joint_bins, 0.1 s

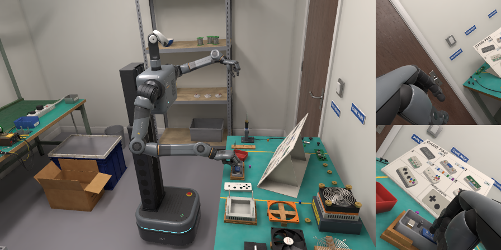R joints -15 27 -15 107 -11 -21 40, 550 -283 44, 51 7 -86, 86 1 51, 0, tips 23 44 81, 24 48 124, 6 44 75, -13 40 67. L joints -24 71 37 103 -72 52 151, 498 422 356, 37 -22 -90, -86 27 -42, 7, tips 16 -29 124, 25 -63 125, 6 -44 75, -13 -40 67. Torso joints 692. Base. Camera 646 -1534 910, -24 87 -44, 97 23 -8

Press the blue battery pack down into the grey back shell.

127 127 128 126 127 130 127 0 128 128 128 128 128 128 128 128 128 128 128 128 128 128 128 128 128 128 128 20 128 128 128 128 128 128 128 128 128 128 128 128 128 128 128 128
